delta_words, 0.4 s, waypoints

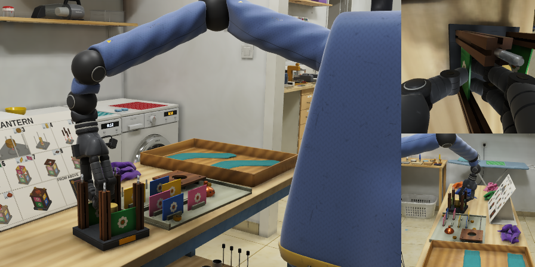R -258 422 1245, 19 96 -20, 66 -27 -70, 0, tips 0 -10 176, 15 10 178, -15 11 178. Camera 506, 0 19 98, 100 -2 0

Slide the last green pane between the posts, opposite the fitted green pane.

R right 1 down 3 near 1 tipaway 0 open 5t500497500i500503500m500503500
